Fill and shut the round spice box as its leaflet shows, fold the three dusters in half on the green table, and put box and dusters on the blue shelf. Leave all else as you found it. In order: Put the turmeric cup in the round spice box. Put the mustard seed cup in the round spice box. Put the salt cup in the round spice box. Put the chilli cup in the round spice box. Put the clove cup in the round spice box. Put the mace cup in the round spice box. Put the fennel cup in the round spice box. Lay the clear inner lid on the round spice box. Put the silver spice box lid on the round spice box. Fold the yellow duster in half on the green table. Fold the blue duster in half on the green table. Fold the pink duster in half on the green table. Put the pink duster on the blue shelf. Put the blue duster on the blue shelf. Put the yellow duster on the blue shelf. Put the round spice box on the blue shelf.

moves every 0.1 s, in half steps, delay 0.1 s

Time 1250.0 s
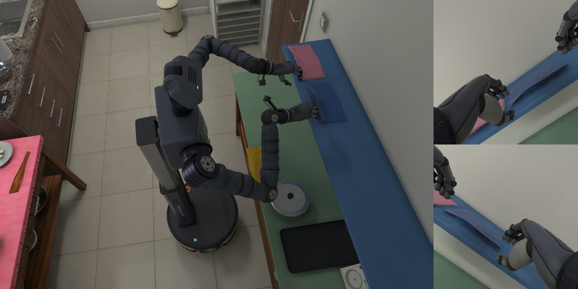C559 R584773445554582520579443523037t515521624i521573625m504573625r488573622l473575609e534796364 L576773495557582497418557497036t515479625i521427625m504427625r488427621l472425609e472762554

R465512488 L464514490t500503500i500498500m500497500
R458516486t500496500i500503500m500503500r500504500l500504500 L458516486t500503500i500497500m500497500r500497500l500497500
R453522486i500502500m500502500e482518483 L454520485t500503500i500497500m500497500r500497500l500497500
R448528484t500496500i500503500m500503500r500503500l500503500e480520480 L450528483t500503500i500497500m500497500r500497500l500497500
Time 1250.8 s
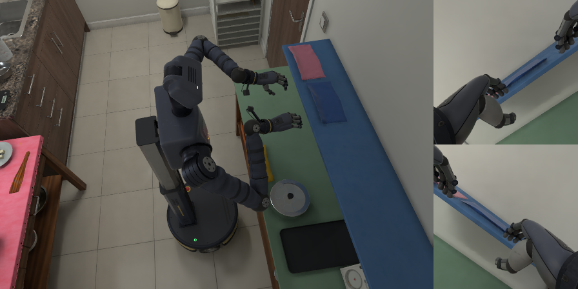C559 R563787438554582520578442523052t515513624i521580625m504580626r487581622l472583609e523806354 L555787488558582497418558497052t515487625i521420625m504420626r487419621l472417609e460765556

R463566480501500501500e454526455 L463566480
R470570481e454522452 L470570481
R474572480e454518452 L474572480
R476572482e454514455 L477572480
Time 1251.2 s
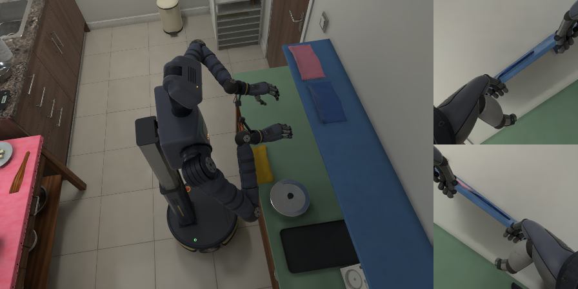C559 R556800434554582521579442522052t515513624i521580625m504581626r487581622l472584609e513811344 L548800485558582497418558497052t515487625i521420625m504419626r487419621l472417609e457772554

R476574482e456510456 L477572480
R477574480e457506458 L476572482
R477572480e460504461 L474574480
R476572482e461502465 L476574482
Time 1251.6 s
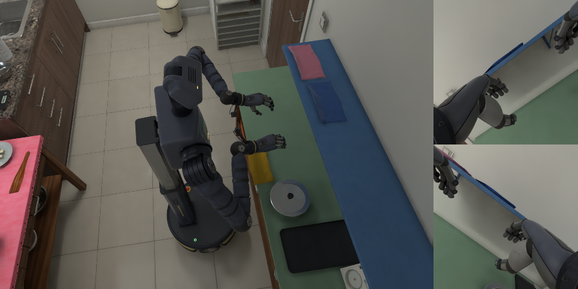C559 R551816430554582521579443522052t515513624i521580625m504581626r487581622l472584609e504812335 L543816480558582497418558497053t515487625i521420625m504419626r487419621l472417609e455781551

R474574480e464500468 L477572480
R477572480 L477570480
R478566482 L477568483e494528484
R480560483 L481560485
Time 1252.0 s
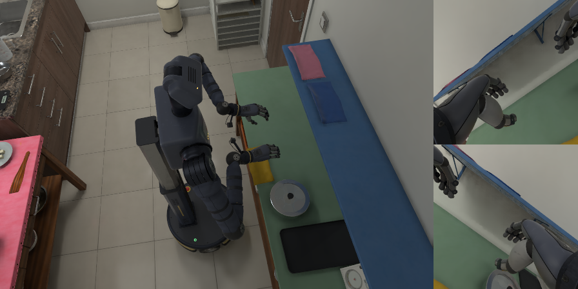C559 R546831426554582521579443522052t515513624i521580625m504581626r487581622l472584609e496812329 L538831476558582497418558497053t515487625i521420625m504419626r487419621l472417609e453788547

R482552486 L482552486
R485544489 L484546488
R486538491 L489538491
R489532494 L491530492
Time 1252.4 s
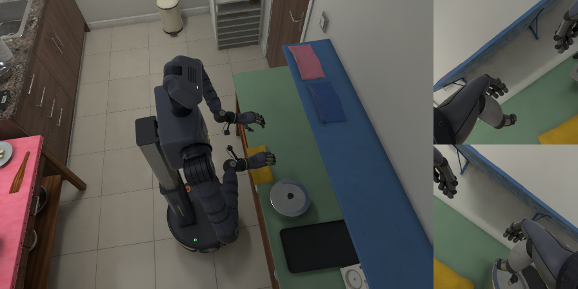C559 R542842423554582521579442522052t515513624i521580625m504581626r487581622l472584609e491813326 L534842473558582497418558497053t515487625i521420625m504419626r487419621l472417609e452793543

R495522494e499500499 L492522494
R496514496e503500497 L495516497
R497508497 L497508497
L499502499
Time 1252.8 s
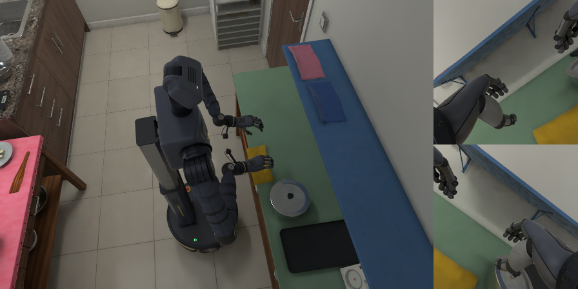C559 R541846422554582521579442523052t515513624i521580625m504581626r487581622l472584609e491813326 L533847472558582497418558497053t515487625i521420625m504419626r487419621l472417609e451795542

hold
R500500500
hold
R500508500e500508500 L500508500e504504502
R500520500e499520501 L500522500e504518502
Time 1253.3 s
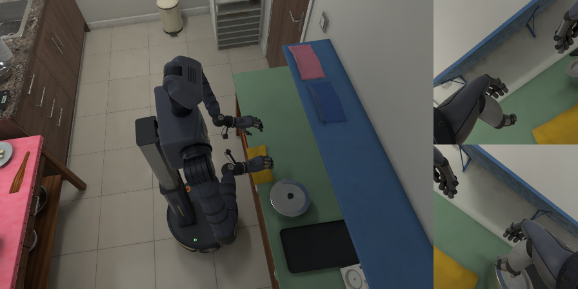C559 R541847422554582521579443523052t515513624i521580625m504581626r487581622l472584609e491813326 L533847472558582497418557497053t515487625i521420625m504419626r487419621l472417609e451796542

R500534500e499534501 L500534500e500532500
R500546500e499542501 L500546500e499542499
R500554500e499544501 L501552501e499546499
R500548500e500544503 L500548500e499544499
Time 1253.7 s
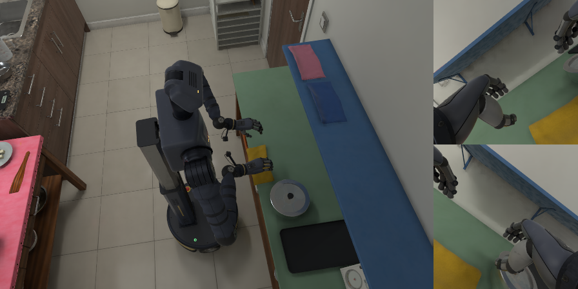C559 R541855422554582521579443522052t515513624i521580625m504581626r487581622l472584609e490821326 L533855472557582497418557497053t515487625i521420625m504419626r487419621l472417609e451804542

R500540500e500542500 L500540500e500540500
R500540500e500542500 L499540499e500540500
R500540500e500542500 L500540500e500540500
R500540500e500542500 L501540499e500540500
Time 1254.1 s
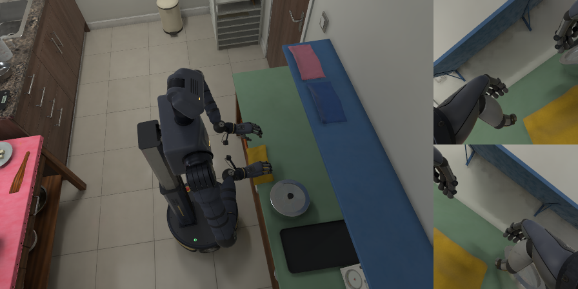C559 R541865422554582521579443522052t515513624i521580625m504581626r487581622l472584609e490831326 L533865472557582497418557497053t515487625i521420625m504419626r487419621l472417609e451813541

R500540500e500540500 L501540499e500540500
R500540500e500540500 L500538500e499538501
R500536500e501540501 L500536500e499538501
R499528499e503540500 L500530500e501536504
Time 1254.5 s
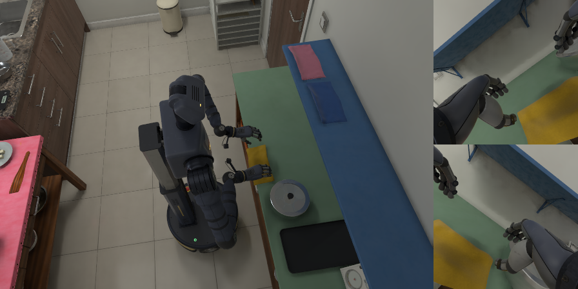C559 R541874422554582521579443523052t515513624i521580625m504581626r487581622l472584609e490839326 L533874472558582497418557497053t515487625i521420625m504419626r487419621l472417609e451822542

R499516499e504528499 L500518500e501524504
L500504500
hold
hold
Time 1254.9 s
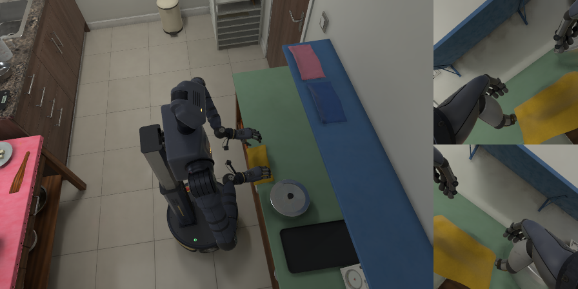C559 R541876422554582521579443523052t515513624i521580625m504581626r487581622l472584609e491843325 L533876472557582497418557497053t515487625i521420625m504419626r487419621l472417609e452825542

hold
R497504500500500497500 L497504500500500497500
R494506500500500494500 L493506498500500494500
R490506498500500492500 L489508499500500492500
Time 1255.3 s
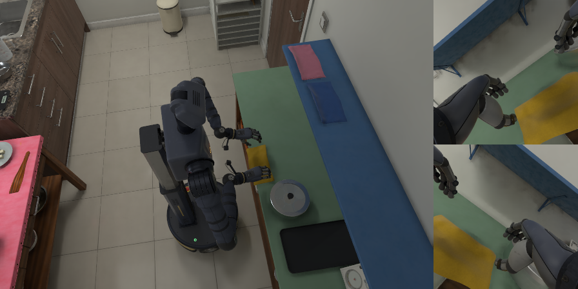C559 R540877422555581521578442523052t515513624i521580625m504581626r487581622l472584609e490843325 L533877472559581497419559497053t515487625i521420625m504419626r487419621l472417609e451825542

R486508496502500490500 L486510499501500489500
R483514496504502486500 L482514498502500487500
R479516497502502482500 L479516495504500483500
R476518497503500479500 L476518494503500479500
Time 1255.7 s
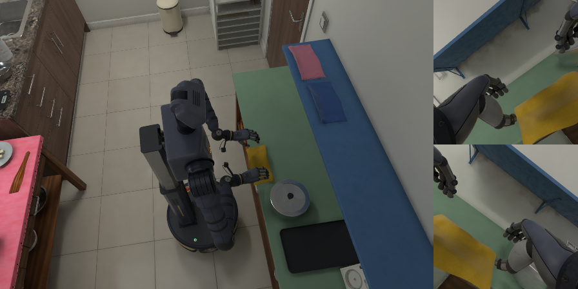C559 R537879421564574522571433521052t515513624i521580625m504581626r487581622l472584609e486844326 L529879472567574499426567498053t515487625i521420625m504419626r487419621l472417609e448828540

R475520496504500478500 L473520494504502478500
R472522496504500478500 L472520496504500478500
R472522496503500476500 L473522494503500476500
R476524494503500476500 L475524496503500476500
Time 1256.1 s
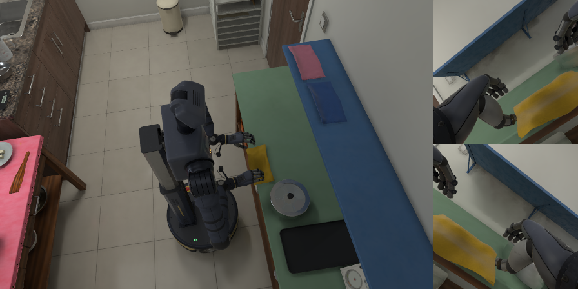C559 R532883421574563523560423519052t515513624i521581625m504581626r487581622l472584609e482846328 L524883471577563500437577500053t515487625i521420625m504419626r487419621l472417609e445832536

R478528496504500478500 L478526496503500476500
R483530499504500478500 L483530496504500478500
R486530499503500476500 L486532496504500478500
R490530498502500482500 L489532497502500482500
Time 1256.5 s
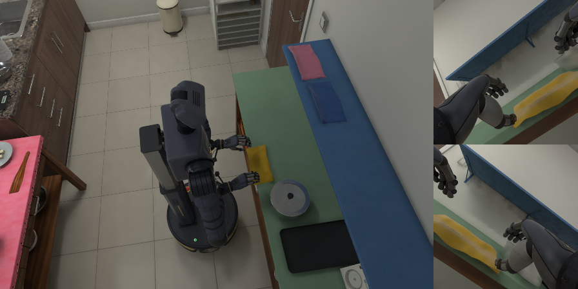C559 R528888420584548525545413517052t515513624i521581625m504581626r487581622l472584609e480849333 L520888470587548501452587503053t515487625i521420625m504419626r487419621l472417609e444838529

R493532498502500487500 L490532498502500487500
R497528500 L497528500502500493500
R504522502 L504522502
R510518502 L510516502
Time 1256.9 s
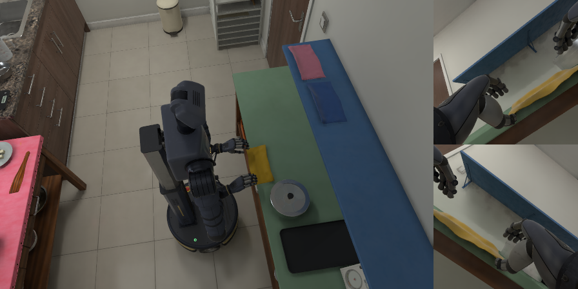C559 R527894420588541526538409516052t515513624i521581625m504581626r487581622l472584609e479851338 L519894470591540501459591504053t515487625i521420625m504419626r487419621l472417609e445842524

R511514501 L511514501
R508508500 L510510502
R506506500 L507506502
R503504500
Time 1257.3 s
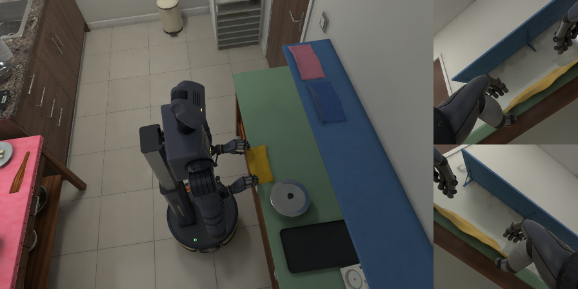C559 R529896420588541525538409516052t515513624i521581625m504581626r487581622l472584609e480852339 L521897470591541501459591504053t515487625i521420625m504419626r487419621l472417609e447843523

hold
hold
R508500503498500507500t500504500i500499500m500499500r500498500l500497500 L510500499500500508500t501496500i500501500m500501500r500502500l500502500
R517502507498500513500t500508500i500496500m500498500r500495500l500495500 L519502497499500514500t501492499i500504500m500502499r500505500l500505500
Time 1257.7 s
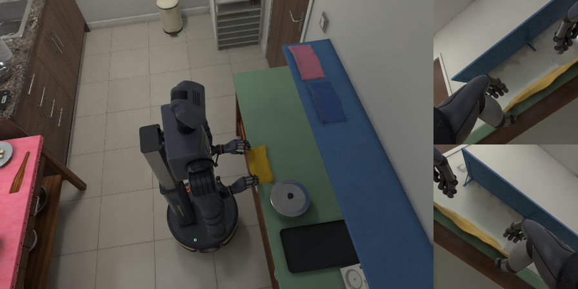C559 R530897420587543525540410516052t515514624i521580625m504581626r487581622l472583609e480851339 L522897470590543501457590503052t515487625i521420625m504419626r487419621l472417609e447843523

R517502507498500510500t500502500i500499500m500499500r500496500 L518502500498500510500t500498500i500501500m500501500r500504500
R511500503t500505500i500497500m500497500r500495500l500496500 L511500501t500494499i500504500m500503500r500505500l500505500
R508498500t500502500i500497500m500496500l500498500 L507498502t500498500l500502500
R507498499t500501500i500499500m500499500l500498500 L507498502t500498500i500504500m500505500l500502500
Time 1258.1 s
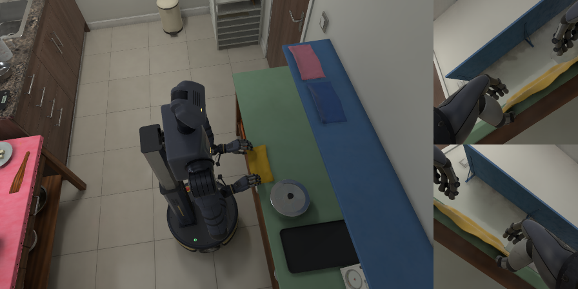C559 R533897421585547525544412517042t515520624i521577625m504577626r487575622l472577609e481851339 L525897470588547501453588503041t515480624i521424625m504422625r487425622l472423609e448842524

Rt500507499i500496499m500498499 Lt500497500i500502500m500501500
Rt499500500i500497500m500497500 Lt500490498i500505499m500503499
Rt500503500m500498500r500497500l500497500 Lt500499500i500501500m500501500r500503500l501502500
R500498500t500499500i500498500m500498500 Lt500496500i500503500m500503500r500505500l501505500
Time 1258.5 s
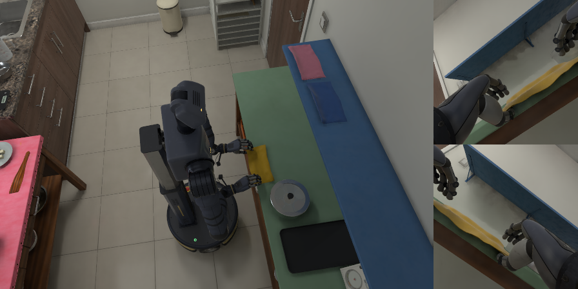C559 R533897421585547525544412517037t515522624i521573625m504574625r488574622l472576609e482851339 L526897470588547501453588503032t515474623i521428625m504426625r487427622l472425609e448842524

Rt500503500r500498500 Lt500503501i500498500m500499500r500503500l500503500
Rt501509498i500495499m500497499 Lt500495500i500502500m500501500r500503500l500503500
Rt500502500i500497500m500495500r500498500l500497500 Lt500500501i500502500m500503500r500501500l500501500
R503498500t500502500i500500501m500499500r500496500l500496500 L500498500i500503500m500504500
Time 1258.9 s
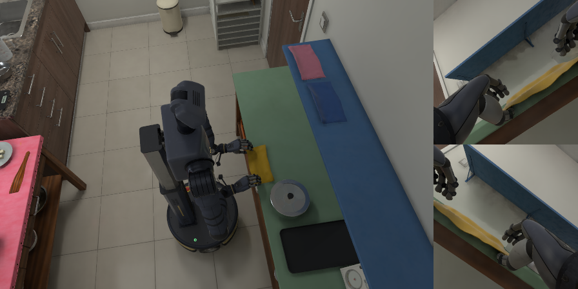C559 R533897421585547525544412517030t515525624i521569625m504571625r488571622l472573609e482851338 L526897470588547501453588503030t515473624i521429625m504427625r488431621l473429609e448842524

R503496500t500507499i500498500m500499500r500496500l500496500 Lt500501500i500499500m500499500r500501500l500502500
Rt501514497i500494499m500498499r500497500l500497500 Lt500495499i500501500m499500500r500503500l500503500
Rt501516496i500493498m500496499r500498500 Lt500501500m500502501r500499500l500499500
Rt501511498i500497500m500498500r500498500l500498500 Lt500499500i500503500m500504500r500501500l500501500
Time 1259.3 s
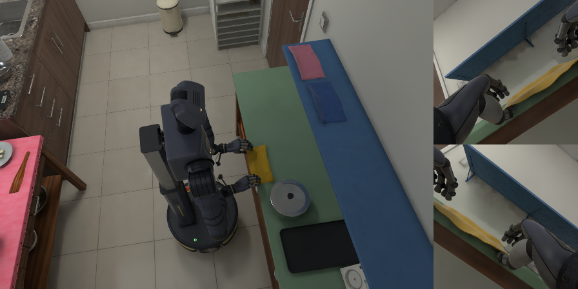C559 R533897421584547525544412517023t516529623i521565624m504569624r488567622l472569609e481851338 L526897470588547501453588503027t515472624i521430625m504429625r488432621l472430609e448842524

Rt501513497i500497500m500497500r500498500l501498500 L501498501t500501500i500503500m500505500
Rt501514497i500497500r500498500l501498500 Lt500495499i500501500m500500499r500503500l500503500
R506496500i500496499m500497500r500497500l500497500 Lt499500500i500501500m500502500r500501500l500501500
Rt499499501i500502501m500498501r500499500l500499500 L500500500t500497500m500501500r500504500l500504500
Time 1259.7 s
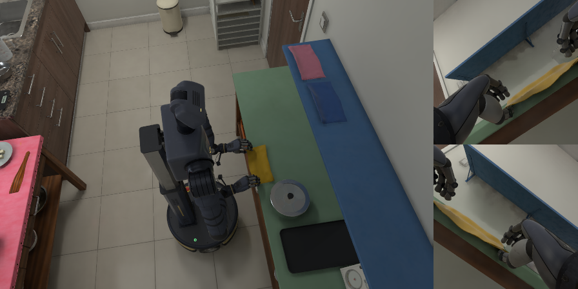C559 R533897421584548525545412517016t516532624i521561624m504566624r488564622l473566609e481851338 L526896470588547501453588503023t515471624i521433625m504432625r488434621l472432609e448842524

R506496500t499501500m500501501r500497500l500497500 Lt501493498i500503499m500503499l500503500
R506496500t500506498i500500501m501500500r500497500l500497500 L497498500t501491498i500504499m500503499r500503500l500503500
Rt500513496i500494498m500498499r500497500 Lt501487496i500507499m500504499r500502500
R504498499t501517495i500492498m500496499 L500498500t501490497
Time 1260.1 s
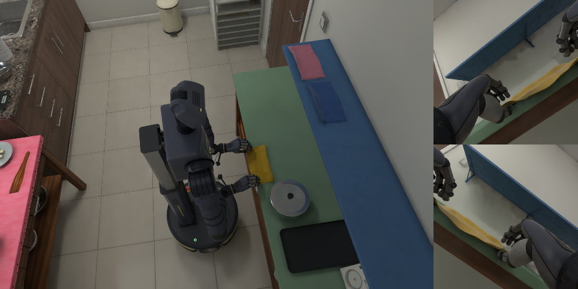C559 R533896421584548525544412517015t516531624i521559624m504564624r488560622l472563609e481851338 L525896470588547501453588503009t516462622i521439624m504437624r488438622l472436609e448842525

R503496500t501517495 Lt501491497i500505499m500503500r500502500l500502500
Rl500499500 L501498501t500495499i500503499m500503500r500502500
R506494500t500513496i500498500m500498500r500498500l500498500 Li500503500r500502500l500503500
Lt500496499i500503499m500502499r500502500
